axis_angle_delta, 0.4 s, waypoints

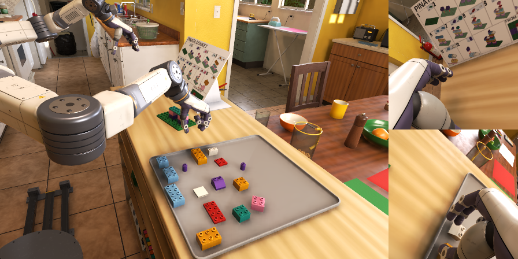R 558 -459 89, 0 0 -100, 95 -31 0, 38, tips 15 20 124, 23 74 125, 6 74 125, -10 40 66, -21 39 60. L 624 32 248, 0 0 -100, -100 0 0, 96, tips 15 12 123, 21 -106 124, 4 -106 125, -13 -107 122, -28 -104 102. Camera 29 -944 495, 64 59 -50, 69 -72 4

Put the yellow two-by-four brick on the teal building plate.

right position: -2.9 -5.3 -2.9; rotation: 0.02 -0.05 -1.00 4.8; gripper: 3.9; thumb: 0.0 -0.1 0.0; index: 0.0 0.0 0.0; middle: 0.0 0.0 0.0; ring: -0.1 0.0 0.0; little: 0.0 0.0 0.0
left position: 0.0 0.0 0.0
